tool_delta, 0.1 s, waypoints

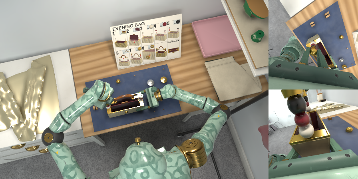R 17 1312 355, -92 32 -22, -24 0 97, 80. L -144 1173 316, 0 100 -1, 49 0 87, 25. Base. Camera 1386, 0 95 31, 100 0 0

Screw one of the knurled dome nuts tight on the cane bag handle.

R500501500501499501491 L500500500500499603490 B500500500
